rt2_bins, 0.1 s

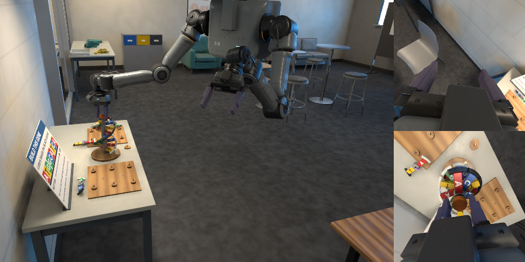R 471 -570 244, 0 0 -100, -52 85 0, 42. L 573 314 548, 73 18 -65, 24 -97 0, 94. Base. Camera 1301 844 854, -70 -59 -40, -66 75 4

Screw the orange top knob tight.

0 128 128 128 128 129 173 141 128 128 128 128 128 128 0 128 128 128
